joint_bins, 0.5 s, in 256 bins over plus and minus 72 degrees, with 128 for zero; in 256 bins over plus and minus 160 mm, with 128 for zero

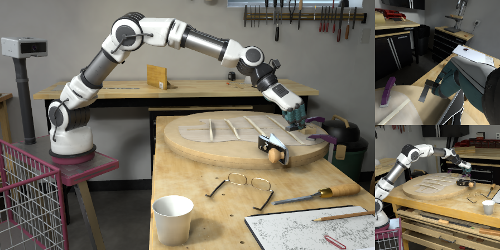R joints 80 41 23 71 132 -36 -96, 576 -858 127, 37 -16 -92, -38 -92 0, 5, tips 15 33 124, 16 61 125, 7 45 63, -10 43 56. Camera -362 -1226 394, 73 62 -27, 65 -76 0

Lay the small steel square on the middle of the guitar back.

102 111 113 155 115 116 178 0 128 128 128 128 128 128 128 128 128 128 128 128
